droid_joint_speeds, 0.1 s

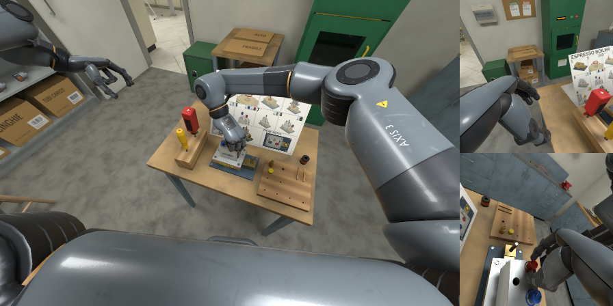R joints 95 18 -99 62 -64 105 12, 465 23 971, 0 1 -100, -71 -71 -1, 11, tips 16 27 123, 25 65 125, 6 44 69, -13 42 61. L joints 104 98 -112 82 151 -54 -19, 577 435 1113, -10 -49 -87, -98 21 0, 61, tips 17 -8 124, 27 -85 125, 6 -86 124, -13 -40 67. Torso joints 691. Base. Head 5 56. Camera 121 8 1434, 56 5 -83, 9 -100 0

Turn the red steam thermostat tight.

[0.53, 0.01, -0.32, 0.71, -0.58, -0.31, -1.46, 0.88, 0.000, 0.000, 0.000, 0.000, 0.000, 0.000, 0.000, 0.000, 0.000, 0.000, 0.000, 0.000, 0.00, 0.00, 0.01, -0.04, 0.02, -0.04, -0.01, 0.37, 0.000, 0.000, 0.000, 0.000, 0.000, 0.000, 0.000, 0.000, 0.000, 0.000, 0.000, 0.000, -0.011, 0.000, 0.000, 0.00, 0.00, 0.00]
